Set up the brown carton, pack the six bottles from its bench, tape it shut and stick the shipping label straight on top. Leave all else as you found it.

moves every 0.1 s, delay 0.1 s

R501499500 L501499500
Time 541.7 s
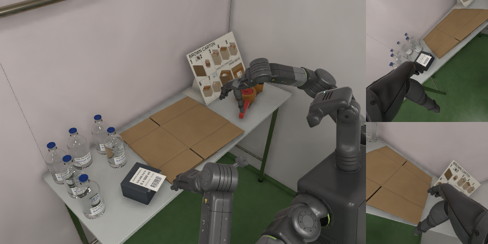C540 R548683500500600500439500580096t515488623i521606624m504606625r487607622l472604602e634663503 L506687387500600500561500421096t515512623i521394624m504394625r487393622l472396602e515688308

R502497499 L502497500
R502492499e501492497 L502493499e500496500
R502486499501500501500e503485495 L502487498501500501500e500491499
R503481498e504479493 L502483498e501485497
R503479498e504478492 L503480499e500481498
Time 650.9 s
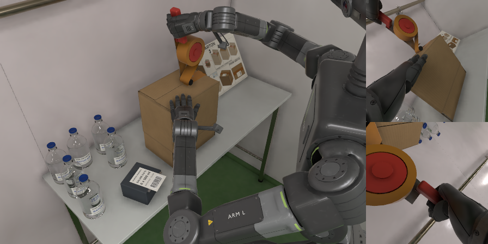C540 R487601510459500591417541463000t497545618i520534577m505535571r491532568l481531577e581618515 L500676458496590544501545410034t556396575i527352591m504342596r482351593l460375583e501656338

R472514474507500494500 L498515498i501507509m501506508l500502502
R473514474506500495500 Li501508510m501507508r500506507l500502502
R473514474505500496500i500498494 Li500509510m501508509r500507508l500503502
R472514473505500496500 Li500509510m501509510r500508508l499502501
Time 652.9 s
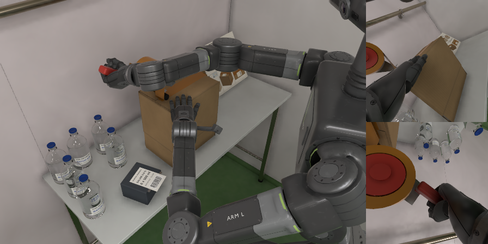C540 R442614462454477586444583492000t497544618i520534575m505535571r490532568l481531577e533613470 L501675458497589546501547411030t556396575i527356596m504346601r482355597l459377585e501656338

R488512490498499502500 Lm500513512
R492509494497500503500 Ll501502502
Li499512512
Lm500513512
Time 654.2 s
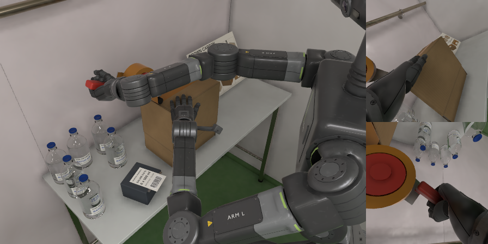C540 R433619453452473583451587500000t497544618i520534575m505535571r490532568l481531577e527611453 L501675458497588547501547412029t556396575i527357596m504347602r482356598l461378586e501657338

R489513492499500501500 Lr499509508
R493507497501499500500 Li498513512m499512512l499500499
R499501502501499499500 Lr499508508
R503497507 Lr499509509l499500499
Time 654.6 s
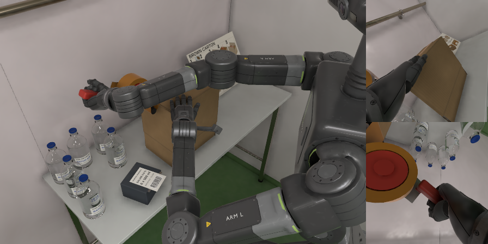C540 R429624449452473583451587500000t497546618i520536576m506536571r491531567l481531576e527613448 L501675458498588547501547412030t556396575i527357596m504347602r483356598l461378586e500656338

R506493511501500498500 Li497513513l499499498
R507491513 Lr499508508
R507491513501500498500
R506492512 Ll499499497
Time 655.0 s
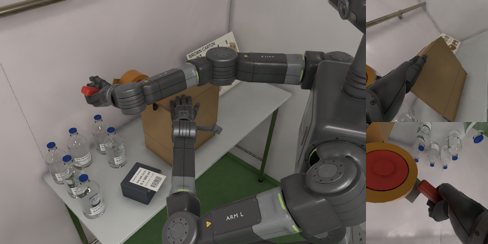C540 R431621453451473583451587500000t497546618i520536576m506536571r491531567l481530576e528611454 L501675458497588547501547412030t556396575i527356597m504347602r482356598l460378586e500656338

R505494511502500497500 Ll499499497
R504496509 Lr499508508l499499496
Ll499498495
Lr499508508
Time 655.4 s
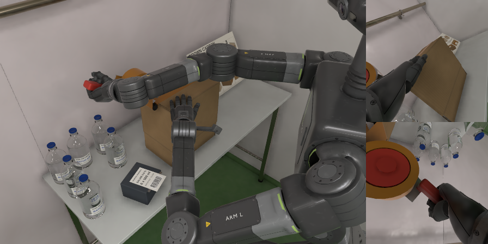C540 R432619455452474584450587499000t498546618i521537576m506536571r491531567l481530576e528611456 L500675458498588547500547412030t556396575i527356596m504346602r482355598l460377584e500656338

Li498513513l501501502
Lm500513512l501502504
R502502505 Li498513512
R502506504 Li498514513l500500501
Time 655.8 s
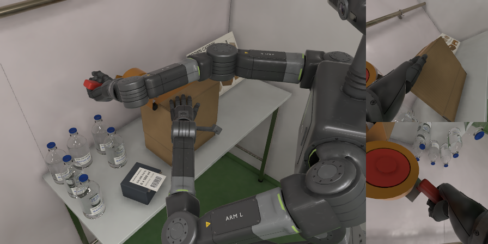C540 R432619455453474584450586499000t498546618i521537576m506536571r491531567l481530576e528611456 L500675458498588547500547412030t556396575i527356596m504346602r482355597l460377585e500656338

R503512502505498495500 Ll500500501
R503516500
R504518500505497496500 Lr499507508l500501500
R504518501 Ll500500499
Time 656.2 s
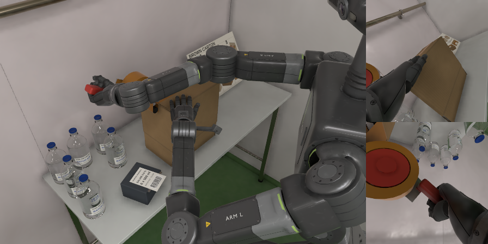C540 R432625453452473583450586499000t498546618i521537576m506536571r491531567l481530576e528614456 L500675458498588547500547412030t556396575i527356596m505347602r482355597l460377585e500656338

R506513504502498498500 Li497514513
R508504509500499499500 Ll500500501
R511496513498499501500 Lr498508508l500500501
R513492515497499502500 Li497515513
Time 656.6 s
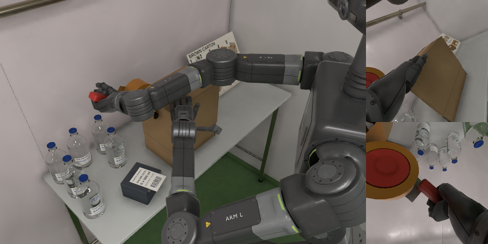C540 R435629454451473583447584496000t498546618i521537576m506536571r491531567l481530576e530616461 L500675458498588547501547412030t556396575i527356596m505346602r483355598l460376585e501656338

R513491516497499502500 Lm499513513l500500499
R513491517497499502500 Lr498507507l500499498
R513491517497499502500 Ll500501500
R513491517497500502500 Li497515513l500499499
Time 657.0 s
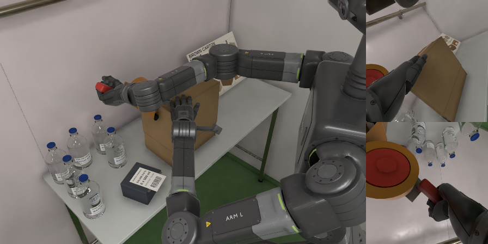C540 R439625459453477585439578487000t498546618i521537576m506536571r491531567l481530576e533617471 L501675458498588547501547412030t556396575i527357596m504347602r482355598l460377586e501656338

R513491516497500502500e509496519 Ll500499499
R513491516497499502500e510496520 Li497516514
R513492517497499502500e511496521 Li497515514l500498497
R513493517497499502500 Lr499507506l500499498
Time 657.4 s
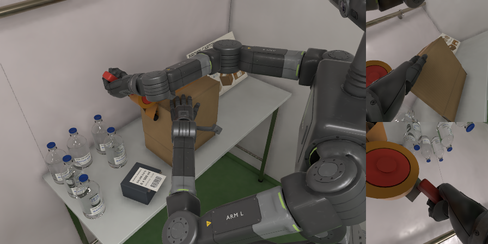C540 R444621464456481588431570480000t498546618i521537576m506536571r491531567l481530576e537616478 L501675458498588547501547412030t556396575i527357596m504347602r482355598l460377585e501656338

R510494514498499501500 Li497516515m500513512
R506495511500499499500 Li497516514l499500499
R498495502501499498500
R489493492501499499500
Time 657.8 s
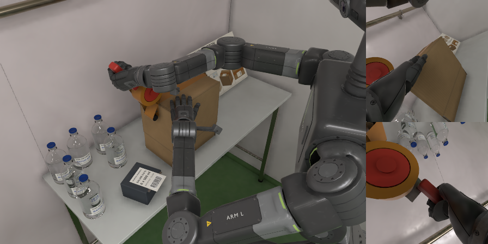C540 R447619467457485589427564476000t498546618i521537576m506536571r491531567l481530576e538616481 L501675458498588547500547412029t556396575i527357597m504347602r482356598l460378586e501656338

R485490485501498499500 Li498515514
R485490484500499500500 Li498516514r499506507l500499498
R490494489
R496497496500499499500 Li498515514l500499498
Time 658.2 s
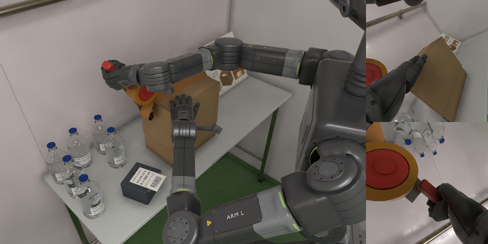C540 R441616462457485589426563475000t498546618i520536576m506536571r491531567l481530576e534614474 L501675458498588547501547412029t556396575i526357597m504347602r482356598l460378586e501656338

R500499500 Lr500506507l500499497
Ll500499497
Ll500498496
Lr499506506l499498495
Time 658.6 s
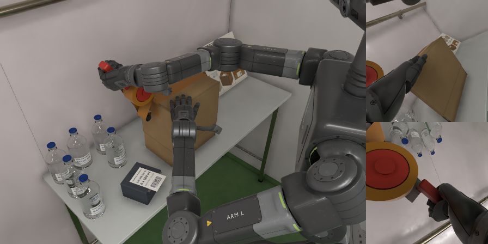C540 R441615461456485589426563475000t498546618i520536576m506536571r491531567l481530576e534614474 L501675458498588547501547412030t556396575i527356597m504347602r482355598l460377585e501656338

Ll499497495
R501499501 Lm500512512l499497494
Ll500498497
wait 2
R498494499499500499500 L499511497492499499500l499499498
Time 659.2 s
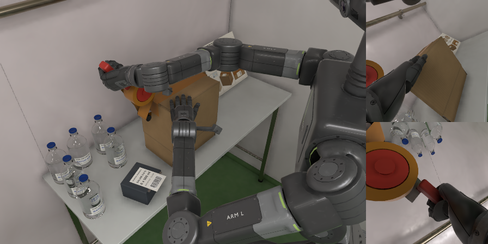C540 R441615461456485589426563475000t498546618i520536576m506536571r491531567l481530576e534614474 L501675458498588547501547412030t556396575i527356596m504346602r482355597l460377585e501656338

R496487497498500499500 L499502496493499499500
R494476495498500499500 L501490492495498499500l500499498
R494468494498500499500 L505479486497497499500m500511509r500505504l500499498
R497462495498500500500 L512474474497496499500i498512510m500506505r500499499
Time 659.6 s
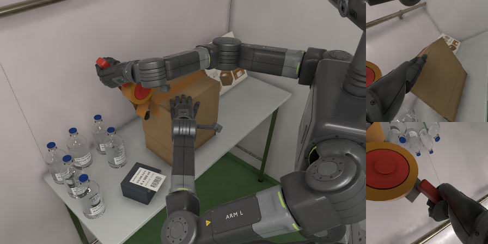C540 R439609460457487589426562473000t498546618i520536576m506536571r491531567l481530576e533609471 L501672456498589546502546411022t556396575i526365605m504354610r482361603l460378586e500655335

R502461498498500500500 L517472464497495499500m500497497r501495495l500499498
R506463502 L520478458496494499500i501491493m500490491r500494494l499497497
R506468504 L520484458496493499500i502487489m500490491
R505477505 L516490467496494499500i502489490m500493493
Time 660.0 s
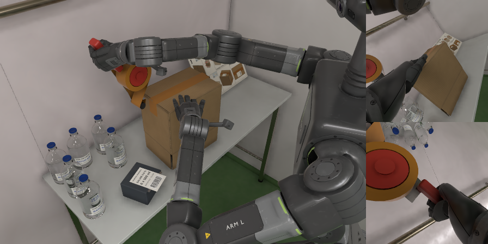C540 R439595460457489589426561472000t498546618i520536576m506536571r491531567l481530576e533602470 L507662441495591542509542410022t556396575i525367607m504351607r482356599l460377585e500654324

R503485503 L510494479i501495494l500501500
R502492502 L505497490498499500500i500496495l500501501
L502498497i500497496
hold
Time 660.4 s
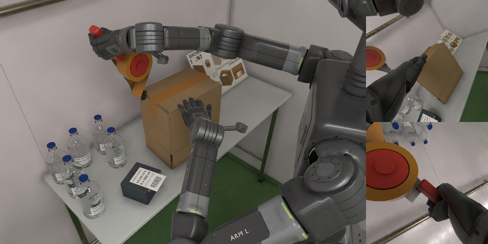C540 R439589461456489589426561472000t498546618i520536576m506536571r491531567l481530576e533600470 L510660433494592539514540409029t556396575i526358598m504347602r482355598l460377584e501654321

hold
hold
L502499500
R503498500 L502499500
R504498500 L503499500
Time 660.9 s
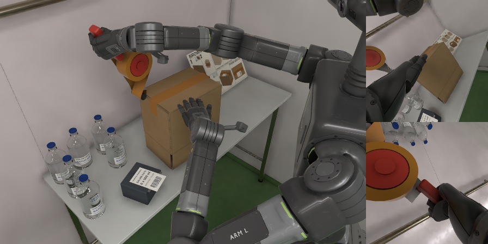C540 R440589461457489589426561472000t498546618i520536576m506536571r491531567l481530576e533600470 L510660433494592539514539409029t556396575i527357597m504347602r482355598l460377585e501654321

hold
R502498500
hold
hold
Re502494501
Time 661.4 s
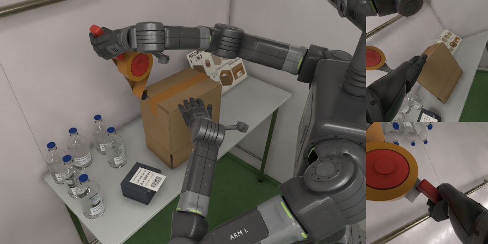C540 R440589461457489589426561472000t498546618i520536576m506536571r491531567l481530576e533600470 L511660433494592539514539409029t556396575i527357597m504347602r482355598l460377585e501654321

Re503485501
Re505479502
Re506478502
Re505478500
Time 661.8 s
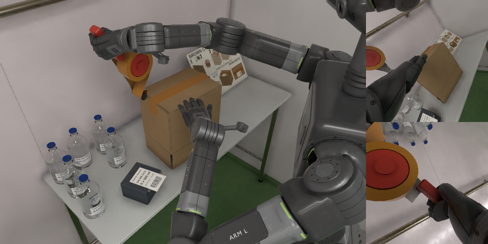C540 R440589461457489589426561472000t498546618i520536576m506536571r491531567l481530576e535593471 L511660433494592539514539409029t556396575i527357597m504347602r482355598l460377585e501654321

hold
R502498500
hold
hold
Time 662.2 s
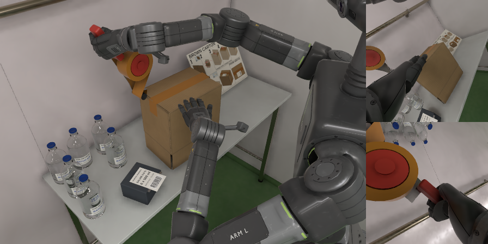C540 R440589461457489589426561472000t498546618i520536576m506536571r491531567l481530576e536590471 L511660433494592539514539409029t556396575i527357597m504347602r482355598l460377585e501654321

R508500505496501500500 L499499501501499499500
R516502511491503502500 L497499502501498497500
R527505521483506505500e512505526 L494500504502497495500
R535508528477509507500e518508534 L491501506504497494500
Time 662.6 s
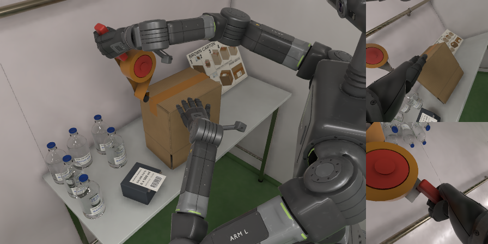C540 R444591463459495591424557469000t498546618i520536576m506536571r491531567l481530576e537591475 L509660434496592540516540410030t556396575i527357597m504347602r482355598l460377585e501654321

R541510533473511508500e523512539 L488502506505496493500
R543511534471512508500e525514538 L487502506505496492500
R544511533470514508500 L487501506504496491500
R543511532471515508500 L487501506504496492500
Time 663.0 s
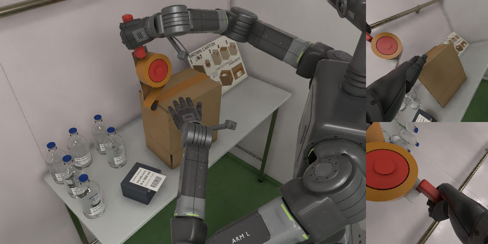C540 R463598479474531591411529464000t498546618i520536576m506536571r491531567l481530576e549597494 L504661437505589546527543414030t556396575i527357597m504347602r482355598l460377585e503657320

R542512531472516508500 L487501505505496492500
R541512530472516508500 L488501505505496492500
R541512529471517508500 L488502505505496491500
R540512528472518507500 L488502506505496491500
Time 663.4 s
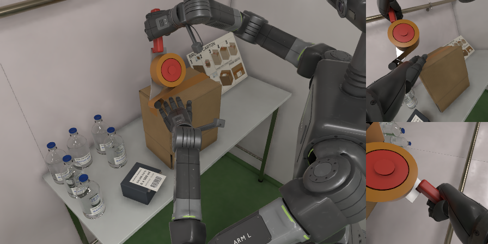C540 R481605491486562577403505478000t498546618i520536576m506536571r491531567l481530576e562605506 L498662440513584553537545419030t556396575i527357597m504347602r482355598l460377585e504659321

R540513528472519507500e536514522 L489502505505496491500
R539513527473520507500 L489502505505496492500
R537513526474520507500 L490502505504497492500
R536515525474521506500 L490503504504497491500
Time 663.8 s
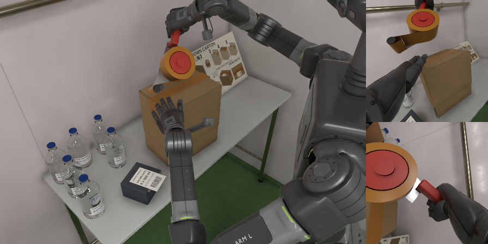C540 R497612502496586551401491507000t498546618i520536576m506536571r491531567l481530576e578612514 L494663443520578559547545424030t556396575i527357597m504347602r482355598l460377585e506661322

R534515524474522506500 L491502504505497491500
R534516523475523506500 L491504504505496491500
R532516522476522505500 L492504504505497492500
R532518522476523505500 L493504504505497491500
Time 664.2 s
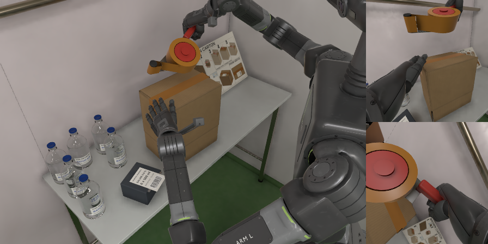C540 R511620511499598520409491541000t497546618i520536576m506536571r491531567l481530576e594617519 L490665445527571565556543429030t556396575i527357597m504347602r482355598l460377585e507664323

R531519521477524505500 L493504504505497491500e502502503
R530520521478525505500 L494504504504497491500e502502504
R528521520479526505500 L494505504504498492500
R527523520479527504500 L495506504505498491500
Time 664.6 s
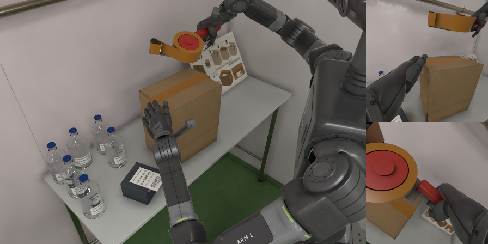C540 R523630520494599490430503572000t497546618i520536576m506536571r491531567l481530576e613617520 L487667448534563570564539434030t556396575i527357597m504347602r482355598l460377585e508665325

R526524518480526504500 L496507503505498491500
R525524518481526503500 L497506503505498491500
R525526518482527503500 L497507503505498491500
R524528518483528503500 L497507504504498491500
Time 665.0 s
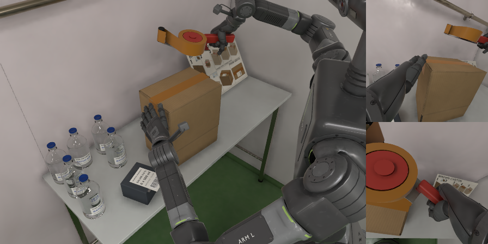C540 R533641527482593468461523589000t497546618i520536576m506536571r491531567l481530576e628612518 L486669450539553575571535439030t556396575i527357597m504347602r482355598l460377585e510667326

R523530517484529502500 L498508503504498491500
R522531517484529502500 L499508503505498491500
R521532516486529501500 L500510503505498490500
R521533515487530501500 L500510503505498490500
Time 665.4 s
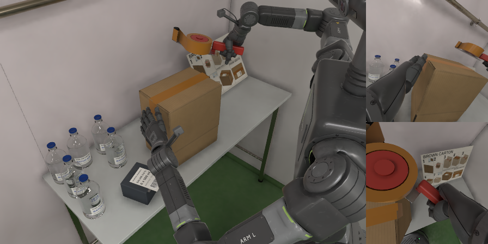C540 R542655534465584459500544590000t498546618i520536576m506536571r491531567l481530576e637605515 L485673452544542579577528443030t556396575i527357597m504347602r482355598l460377585e513670329

R521535515488530500500 L500510503504499491500
R521537515488530500500 L501509503504499491500
R520538514489530499500 L502511503504499491500
R519539513490531498500 L502512503505499491500
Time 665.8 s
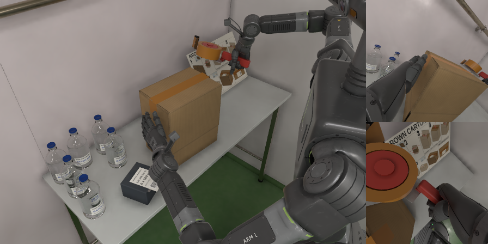C540 R550672541449577463537559572000t498546618i520536576m506536571r491531567l481530576e638604514 L486677454548531582581521445030t556396575i527357597m504347602r482355598l460377585e517674332

R519540512492531497500 L502511502505499490500
R519542512493531497500 L503511502505499490500
R519541511494531496500 L503512502504499491500
R519542510494531496500 L503513502504500491500
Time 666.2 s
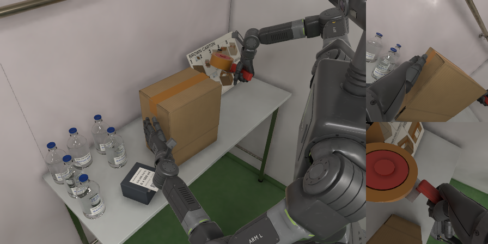C540 R557690547439577479567563539000t498546618i520536576m506536571r491531567l481530576e636608516 L487682456550519585584513447030t556396575i527357597m504347602r482355598l460377585e524679336

R519543510495531495500 L503512502504500491500
R520544510496531494500 L503513501504500490500
R518541509497530494500 L502512501504500491500
R517539508498528494500 L502511501504500492500
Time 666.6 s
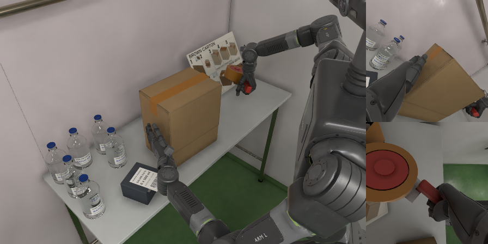C540 R564707552440580496580560505000t498546618i520536576m506536571r491531567l481530576e632614517 L488686457552508585585505448030t556396575i527357597m504347602r482355598l460377585e529682340

R513529505499521495500 L503509501503500494500
R509518503500514496500 L502506500502500496500
R505507501501507497500
L500500498501500499500
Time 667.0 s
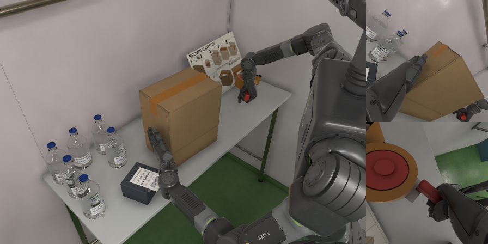C540 R569719555446584509581555480000t498546618i520536576m506536571r491531567l481530576e627623517 L489690458552501585585500448030t556396575i527357597m504347602r482355598l460377585e533683344

hold
R501497499502500500500
hold
hold
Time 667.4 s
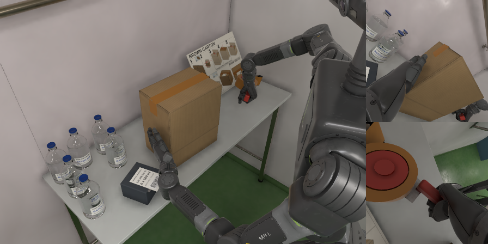C540 R569719555446583510581555480000t498546618i520536576m506536571r491531567l481530576e628622517 L489690458552500585585500448030t556396575i527357597m504347602r482355598l460377585e533684344

R500497499502500499500
hold
L499499498
R500498499502500500500 L498499498
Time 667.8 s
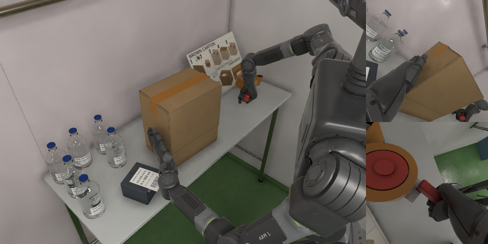C540 R569719555446583510581555480000t498546618i520536576m506536571r491531567l481530576e628622517 L489689458552500585585500448030t556396575i527357597m504347602r482355598l460377585e533683344

hold
hold
hold
R502502499502500499500
R502507500
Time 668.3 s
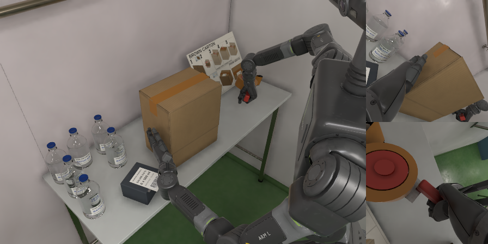C540 R569719555446583511581556480000t498546618i520536576m506536571r491531567l481530576e628622517 L488689458552500585585500448030t556396575i527357597m504347602r482355598l460377585e533683344

R502513500502501500500e494506501
R501515500503501500500
R501512500
R501507499
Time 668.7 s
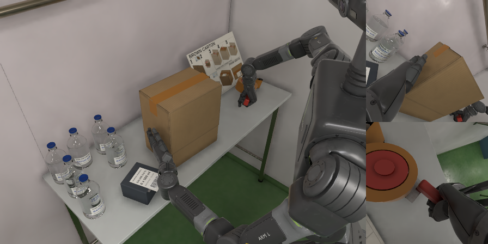C540 R570726555445583512580556480000t498546618i520536576m506536571r491531567l481530576e625625517 L488689458552500585585500448030t556396575i527357597m504347602r482355598l460377585e533684344

R501502500
hold
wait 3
R500497499
R499496498
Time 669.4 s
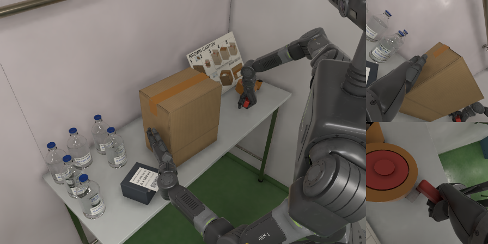C540 R570727555445583512580556480000t498546618i520536576m506536571r491531567l481530576e625626517 L488689458552500585585500448030t556396575i527357597m504347602r482355598l460377585e533684344

R498496498
hold
hold
hold
R500499499500500500500t502507498i500498496m500500496r500500496l502499497
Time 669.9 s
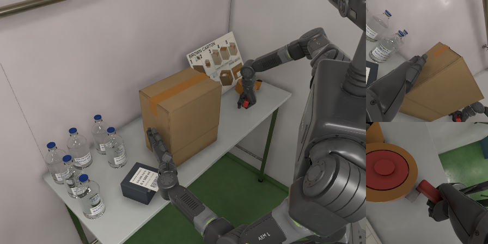C540 R569727555445583512580556480000t498546618i520536576m506536571r491531567l481530576e625626517 L488689458552500585585500448030t556396575i527357597m504347602r482355598l460377585e533684344

Rt500501500i500500499m500500499r500500499l500500499
Rt500499500i500501500m500501500r500500499l500501500
Rr500501499
Rt499500500i500500499m500501500r499501499l500500499
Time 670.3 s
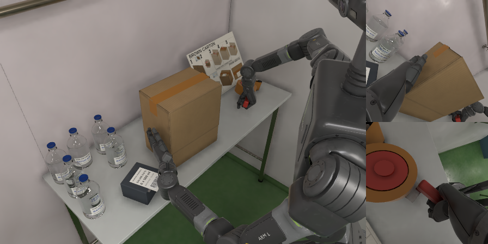C540 R569727555445583511580556480000t498543619i521538578m506536572r491532569l480532579e625627517 L488689458552500585585500448030t556396575i527357597m504347602r482355598l460377585e533684344

Rt499499500i500500499m500502500r499502499l500500499
Rt503484503i500508527m499511528r498514530l497518521
Rt510471504i501536544m499532546r497536546l495540530
Rt517466504i500551538m499549544r497553543l491554522
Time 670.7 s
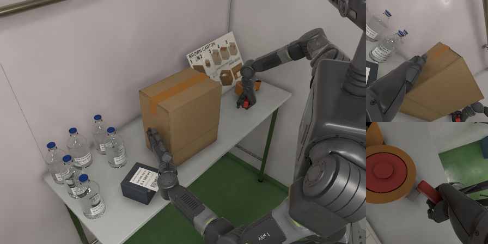C540 R569727555445583512580556480000t500533621i521542598m504540591r490537590l478542594e625626517 L488689458552500585585500448030t556396575i527357597m504347602r482355598l460377585e533684344

Rt512481502i500554514m499531522r499537520l494534507
Rt507495501i500517503m499515506l499518498
Rt502502500i500506500m500503501r500503501l502503499
Rm500504501r500502501l502499500
